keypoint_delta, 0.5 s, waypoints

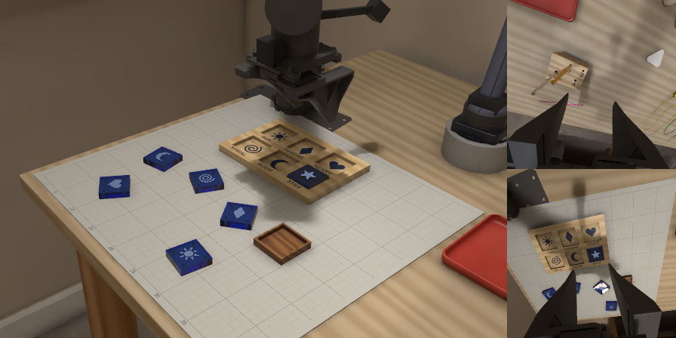R 88 358 715, 2 100 0, 68 -1 -74, 56. L 305 345 289, 3 100 -1, 74 -3 -67, 75. Camera 471, 1 54 84, 100 -2 0

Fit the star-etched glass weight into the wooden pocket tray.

done
